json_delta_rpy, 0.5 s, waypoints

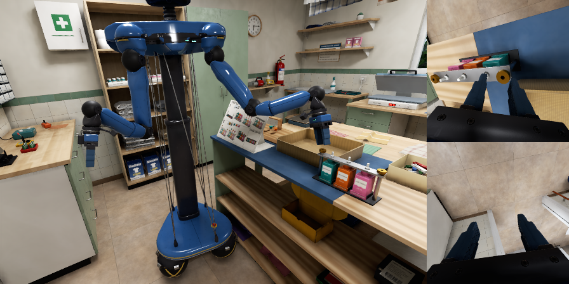R 326 -471 181, 22 -23 -95, 96 20 18, 69. L 608 524 179, 36 -2 -93, -91 21 -36, 39. Base. Camera 1264 -246 555, -88 32 -36, 36 93 -5

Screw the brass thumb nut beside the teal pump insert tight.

{"right": {"position": {"x": 0.0, "y": -0.1, "z": -0.1}}, "left": {"position": {"x": 2.5, "y": 0.0, "z": -16.7}, "rotation": {"roll": 0.5, "pitch": 17.5, "yaw": 6.5}, "grip": 0.45}, "base": {"forward": -0.1, "left": 0.0, "turn_left": 0.0}}
